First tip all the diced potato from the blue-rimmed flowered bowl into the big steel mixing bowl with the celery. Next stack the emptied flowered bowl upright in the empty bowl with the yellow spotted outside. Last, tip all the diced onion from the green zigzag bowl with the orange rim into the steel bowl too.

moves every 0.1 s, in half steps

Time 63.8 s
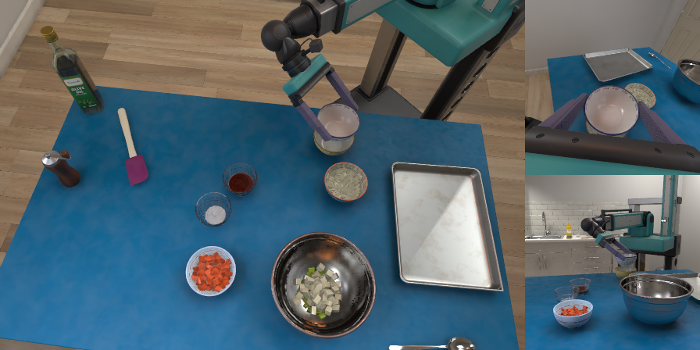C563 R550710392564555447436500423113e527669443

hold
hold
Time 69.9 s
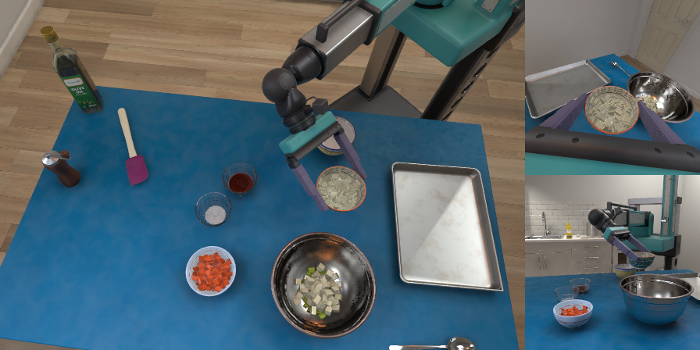C563 R543697335553555435423500437111e524660401

R447462404497508501500
R444472403499508506500
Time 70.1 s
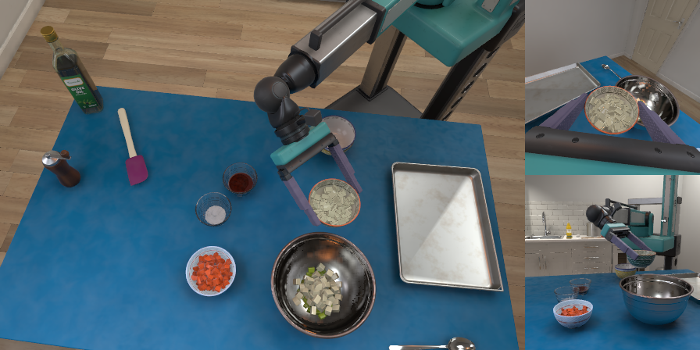C563 R537694325551555434421500439111e519657392

R443480400498508513500
R444490398497508519500
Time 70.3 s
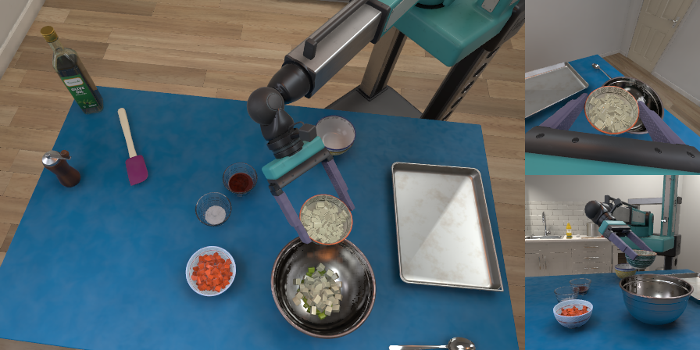C563 R531692314547557433420495440111e515654382

R441498399496508525500
R442504402498508530500
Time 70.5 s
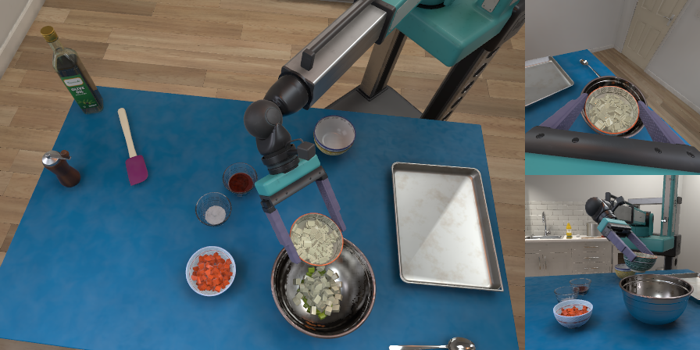C563 R525692303539561431419487443111e514652373

R444506407499508533500
R455506429500510531500
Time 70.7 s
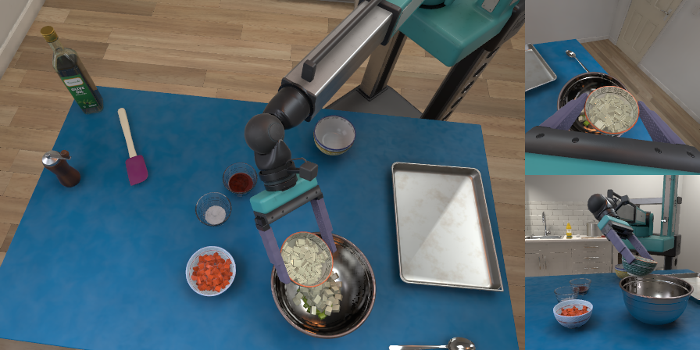C563 R520693293530565430420478445111e514650364

R469504451499508529500
R481502475498506521500
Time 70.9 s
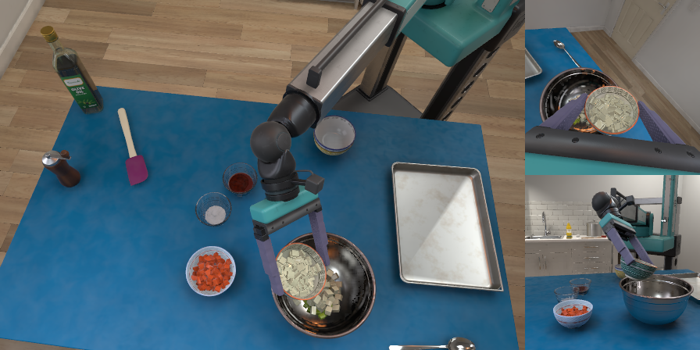C563 R517694290523567429420472447111e516649359

R492500489499504515500
R496500498
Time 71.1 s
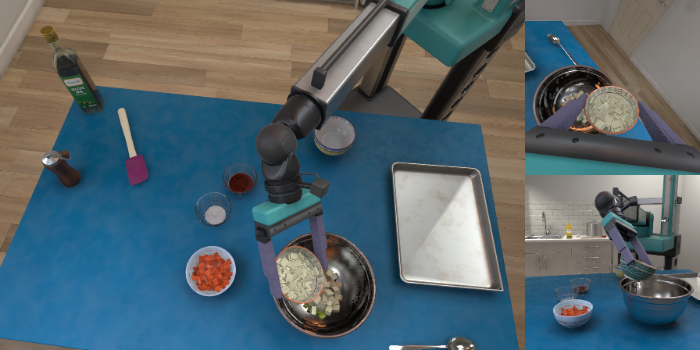C563 R516694288518568429421466448111e518649358

R499498502500502504500
R499498502
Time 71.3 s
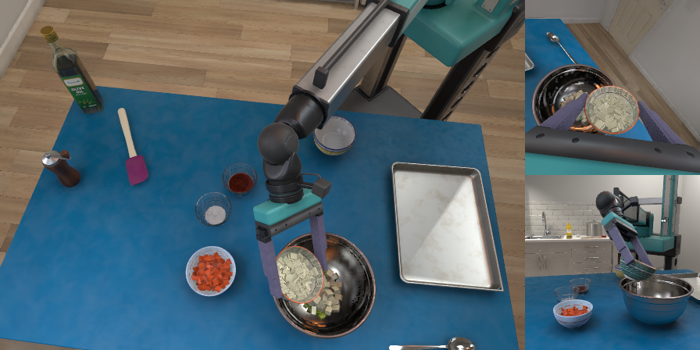C563 R516694288517568429421466449111e519649359

hold
hold
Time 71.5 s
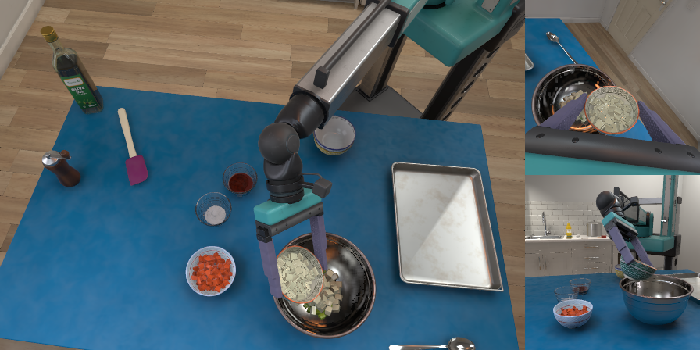C563 R516694288517568429421465449111e519648359

hold
hold
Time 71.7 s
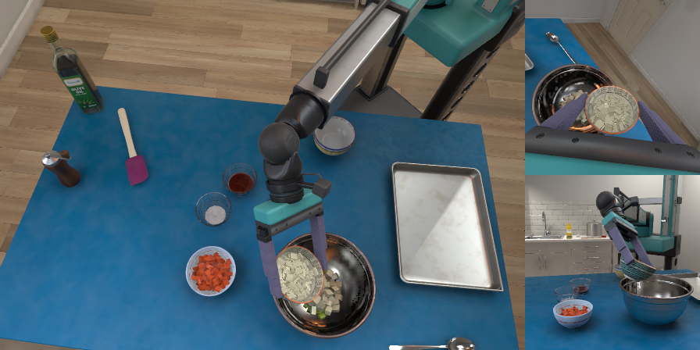C563 R516694288517568429421466449111e519648359

hold
hold
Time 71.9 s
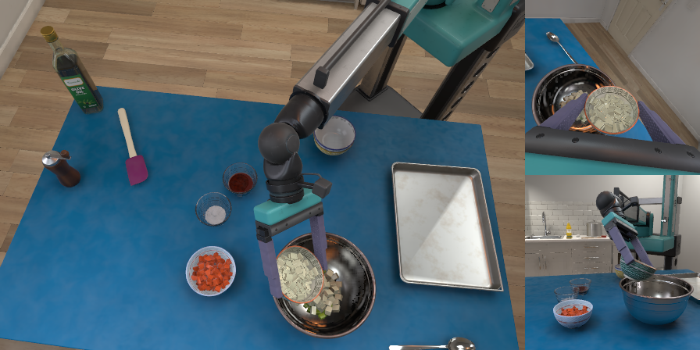C563 R516694288517568429421466449111e519648359

R500500500501500512500
R497502501501500525500
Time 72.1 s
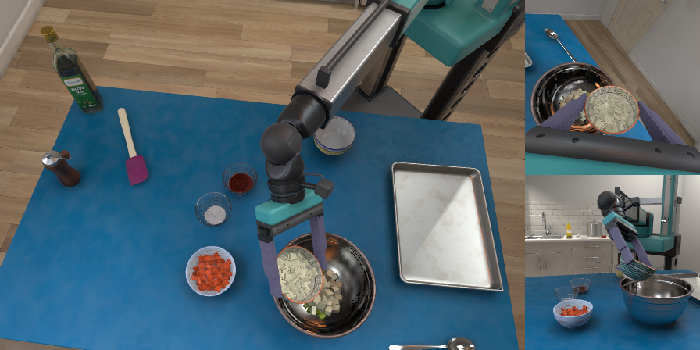C563 R516695288513569429423462448111e520648359

R500502500501500534500
R499502502500500536500
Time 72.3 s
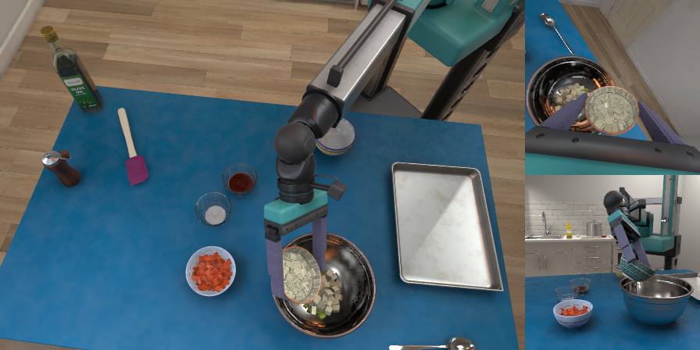C563 R516695288504570429429452448111e525648359

R499504502501500538500
R499504502501498538500
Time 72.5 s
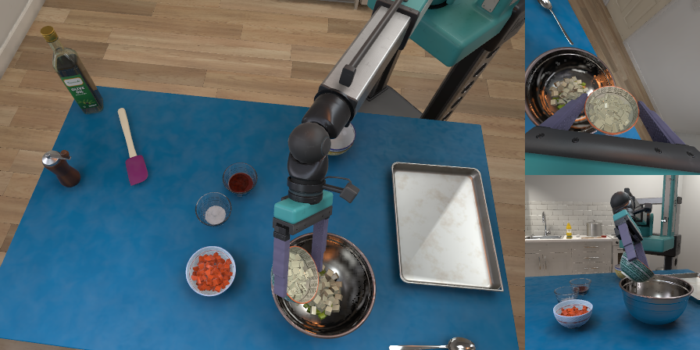C563 R516696288494570429436443448111e531648359

R504504500503500539500
R506502501501500538500
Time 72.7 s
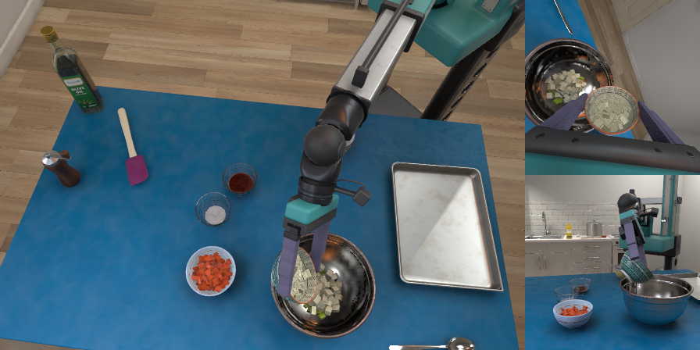C563 R516696288484569430445435448111e537649359

R509502500501500538500
R508502502501500538500
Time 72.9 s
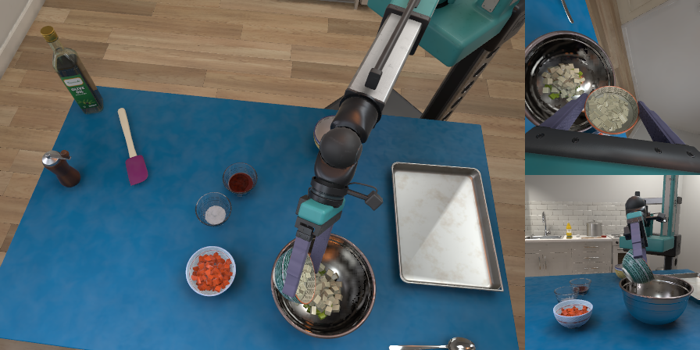C563 R517697288475566430455428448111e544651360

R507502499503500539500
R509502500503500539500
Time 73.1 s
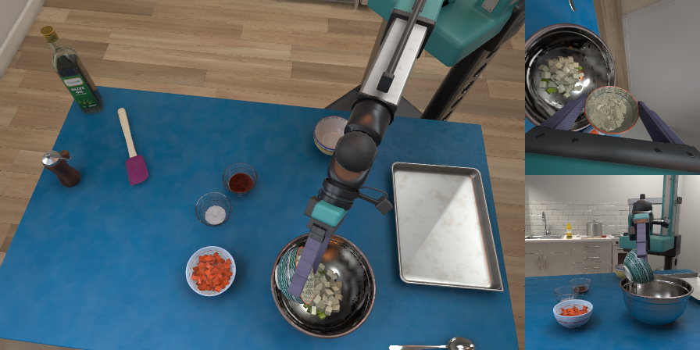C563 R518697288466563430466422447111e551654360

R509500500501500538500
R509498500501500538500
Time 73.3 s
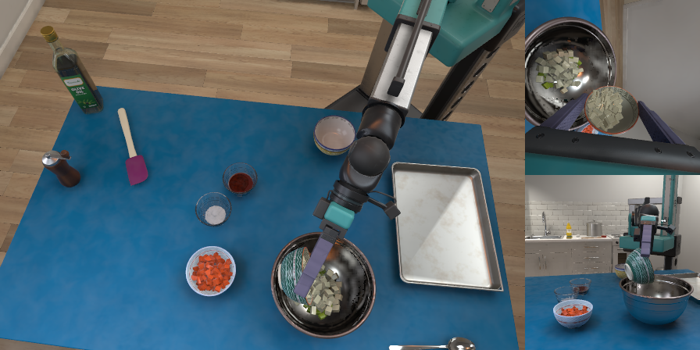C563 R519697288457557430477418447111e557657360

R506496501502500537500
R509498500502500537500
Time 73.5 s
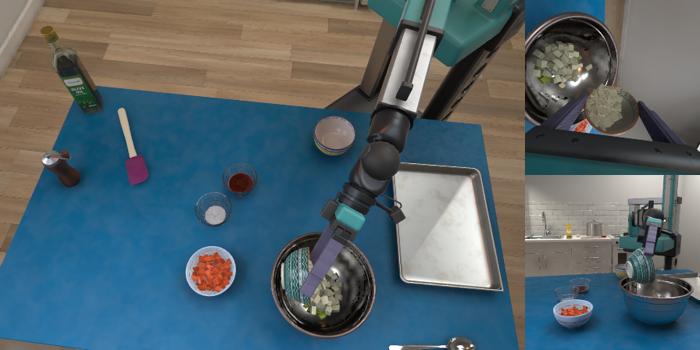C563 R519697288450552430488416447111e562660360

R509496500501500538500
R511496501503502539500
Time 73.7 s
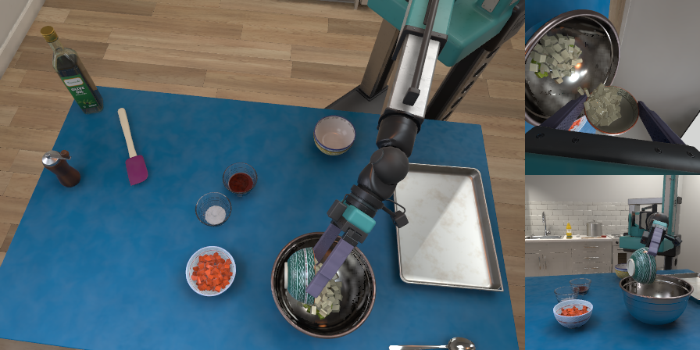C563 R520697288443544430500415447111e567664360

R508496502503502539500
R509494500505504538500
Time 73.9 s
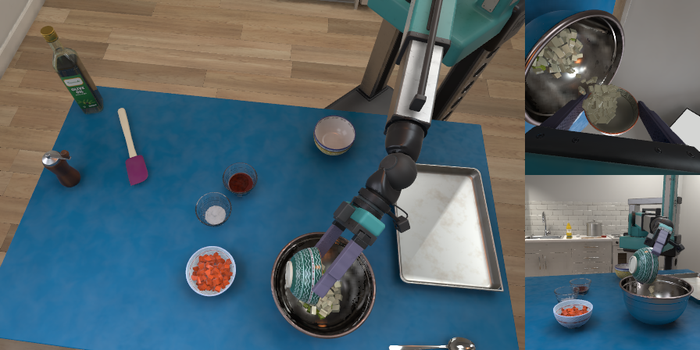C563 R521696288437536431511417446111e572669360

R508496502508508538500
R509494500511512537500
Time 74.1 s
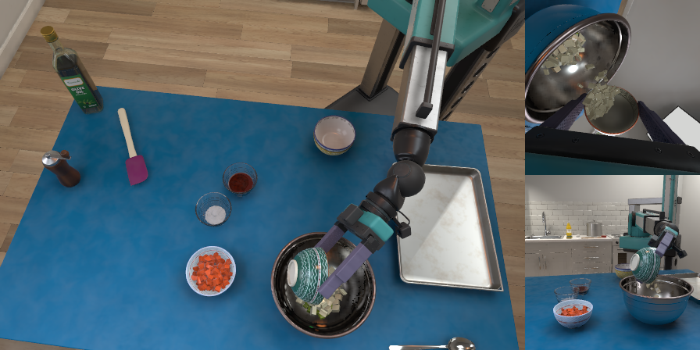C563 R522696288430530435520421443111e577673359

R508496502512512535500
R508494502513512533500
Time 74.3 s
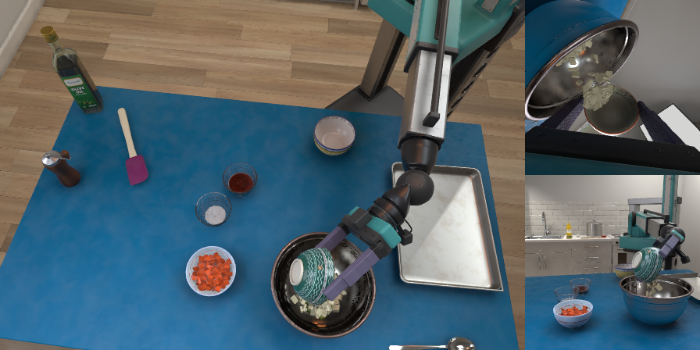C563 R523696288424523439527426438110e581676356

R505494503513514533500
R508494502513516533500
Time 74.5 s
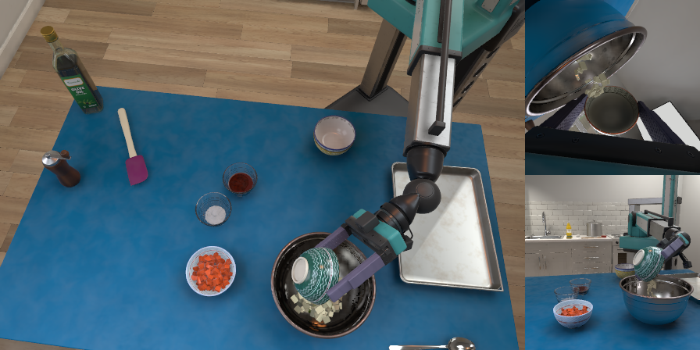C563 R524695289419517444532433433110e585680353

R508494502512514530500
R508494502510510525500
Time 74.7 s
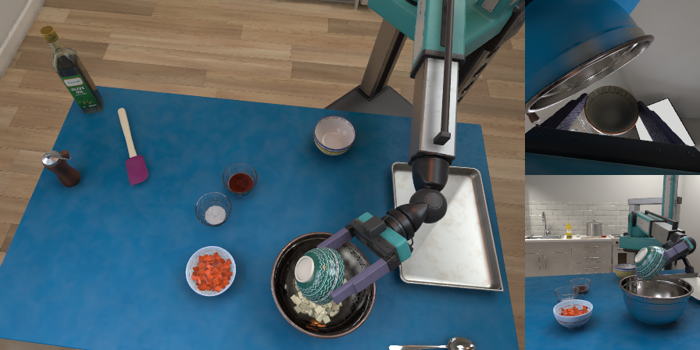C563 R525695289415510448536439429110e589684350

R504496502506508519500
R502498501504506513500
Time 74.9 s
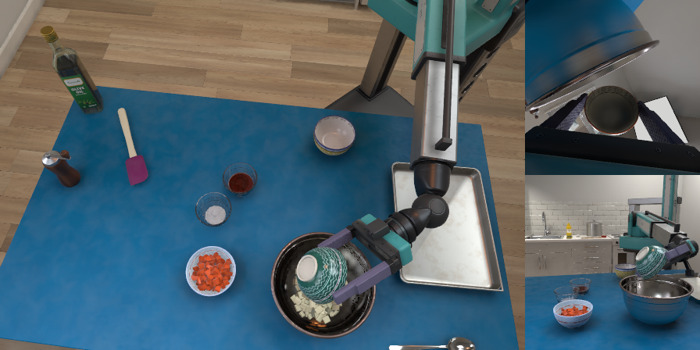C563 R525694289413506451537442427110e590686348

R503498499504504506500
hold
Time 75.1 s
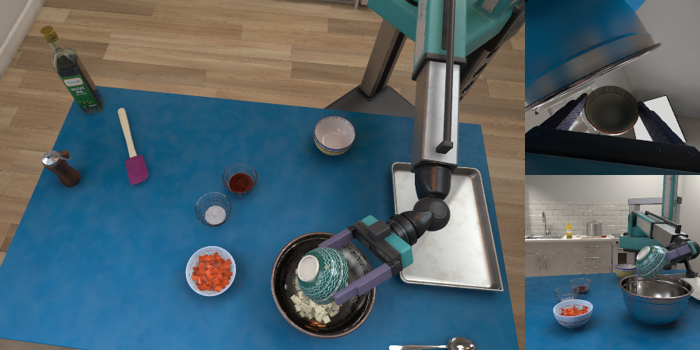C563 R525694289412505452537444426110e591687347

hold
hold
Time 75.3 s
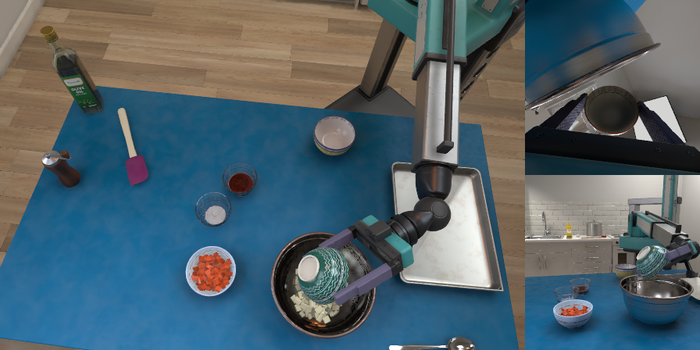C563 R525694289412505452537444426110e591687347

hold
R499498502497498492500
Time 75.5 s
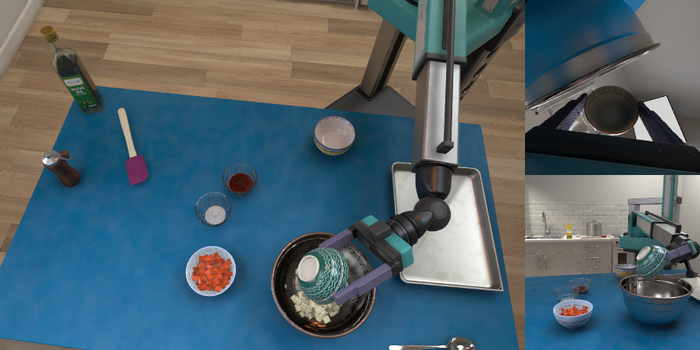C563 R525694289412505452537444426110e591687347

R501498503496498480500
R503494508495498470500
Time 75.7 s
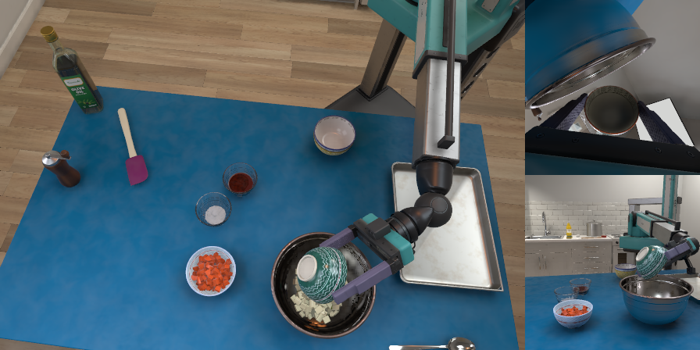C563 R525694289414512451532439427110e591684348

R505494512494496463500
R507492521493496456500
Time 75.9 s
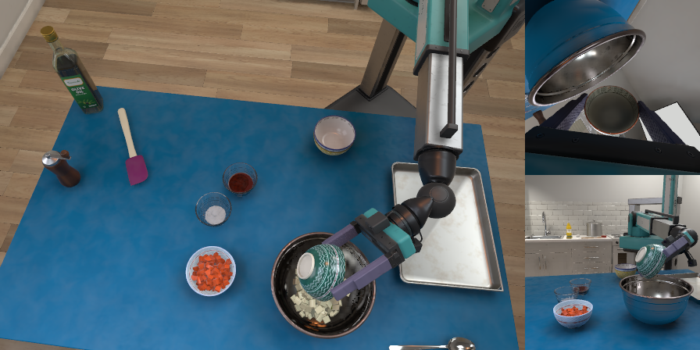C563 R526694291417523450524434429110e590677350

R512492530493496452500
R515490537491496451500
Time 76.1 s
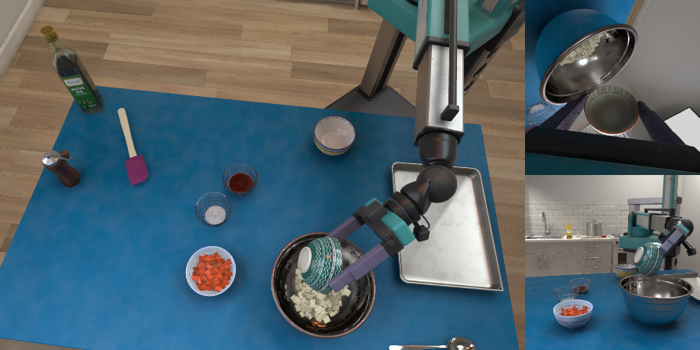C563 R527693294423537448513428431110e588669354

R519488543491496451500
R521488548492496449500
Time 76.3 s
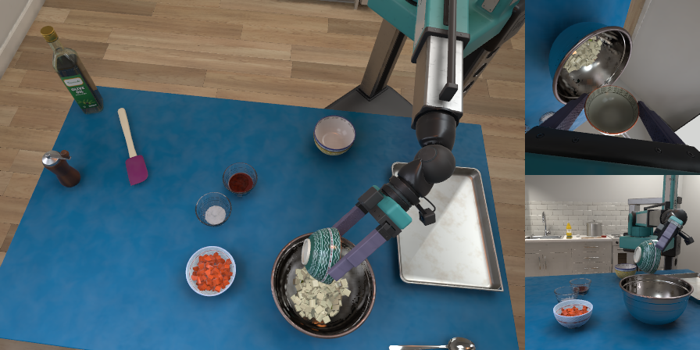C563 R529692299432548445500425434110e585661360

R524490555494496450500
R527490558494494450500
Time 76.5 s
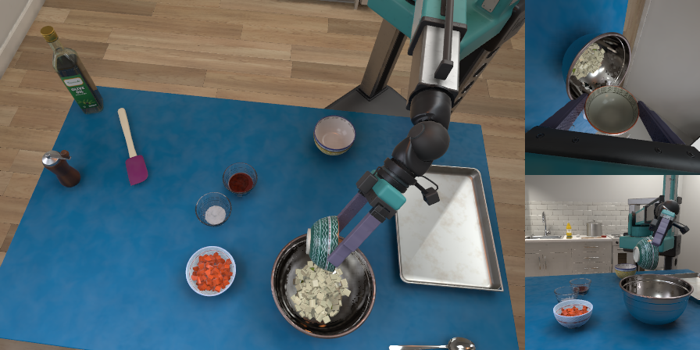C563 R531691303440557444490425435110e581653366

R528492561495494448500
R528494565495496448500
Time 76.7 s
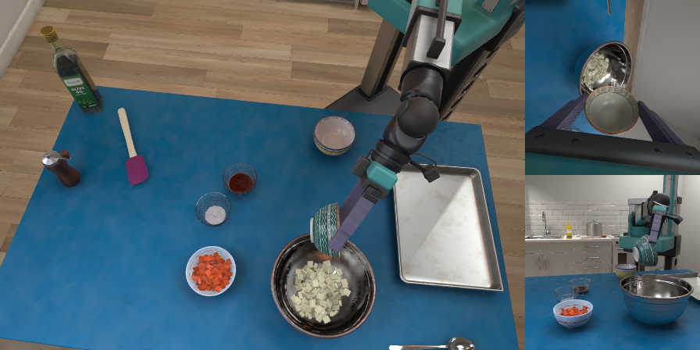C563 R535690311456568441475427436110e576647374

R529500568495496448500
R530508569495496448500
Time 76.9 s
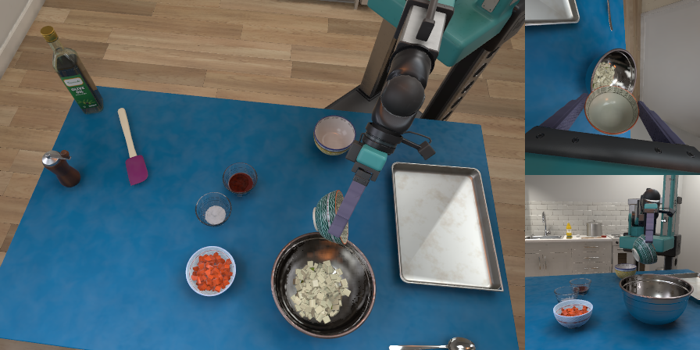C563 R537690317466572440465431437110e570643382

R530512569496496449500
R532520570496496449500
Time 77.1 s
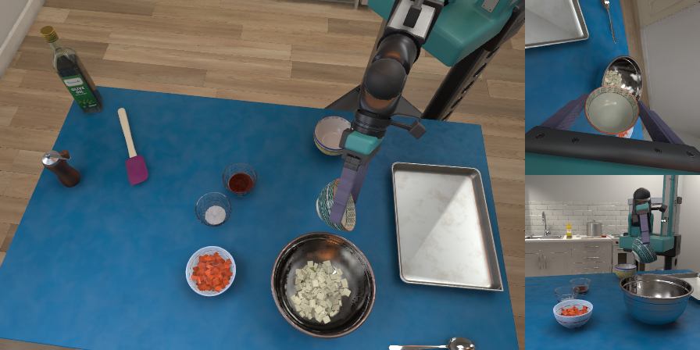C563 R541691326485577438452439437110e564642389

R530524569496496449500
R529530568497496447500
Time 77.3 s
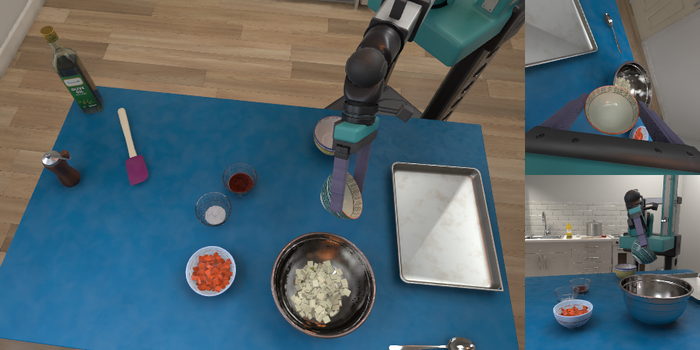C563 R544694333500577436442448437110e559643397

R530534566499494448500
R529538563499494448500
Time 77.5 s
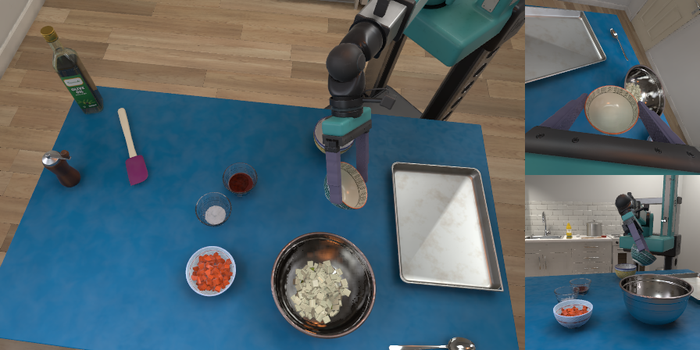C563 R547697338512576436436457436110e552647403

R526540560499496448500
R524544555499496448500
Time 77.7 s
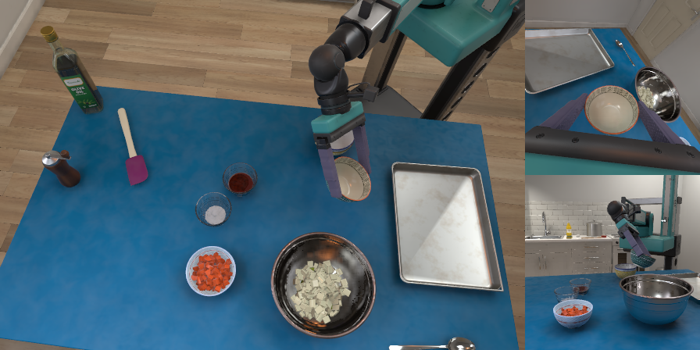C563 R550702346531571436429472435110e546652409

R522548551501494449500
R520554546502494452500
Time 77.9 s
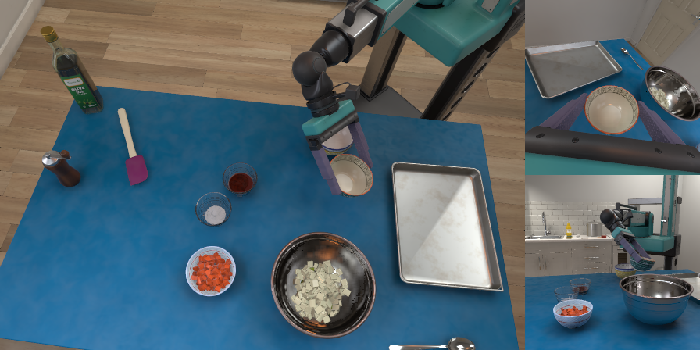C563 R552707351544564437427486433110e539660413

R518560540501496458500
R513566529501498471500
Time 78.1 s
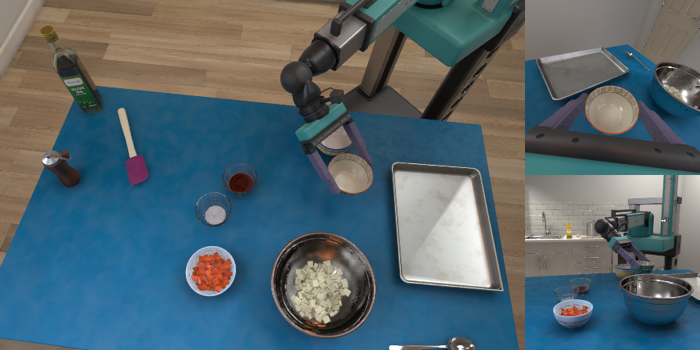C563 R554714355554557438426496433110e534670415

R505566516501498485500
R501558507
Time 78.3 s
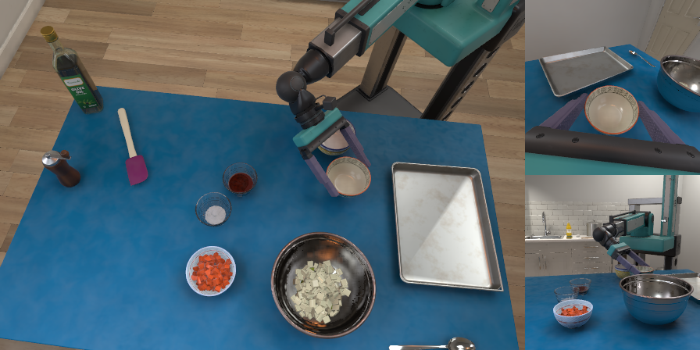C563 R554720356557555438427500432110e532678417

R501548503
R502536501
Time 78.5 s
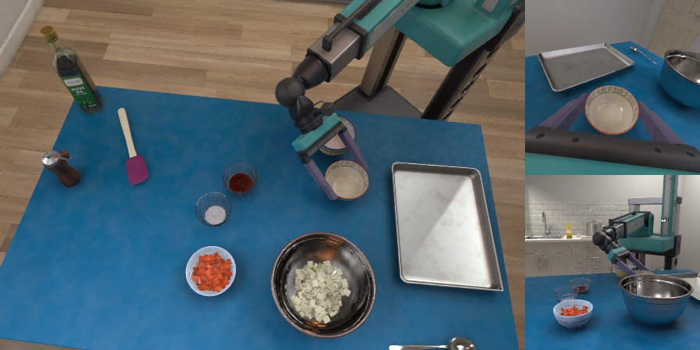C563 R554724356557555438427500432110e532682417

R500526500
hold
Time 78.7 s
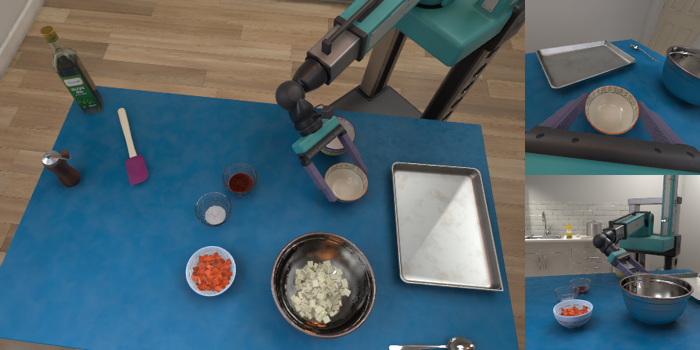C563 R555727356557555439427500432110e532685417

hold
hold
R500502500500500500518
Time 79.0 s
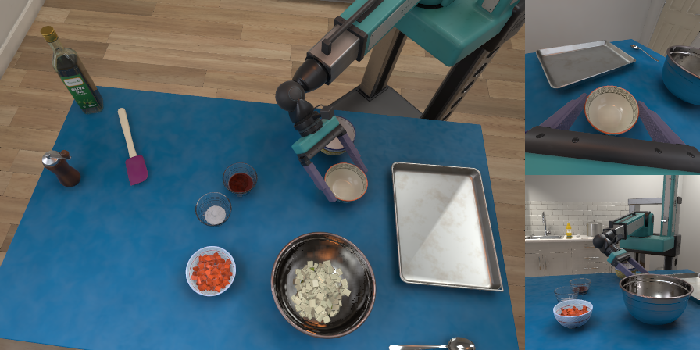C563 R554727356557555439427500432110e532685417

hold
hold
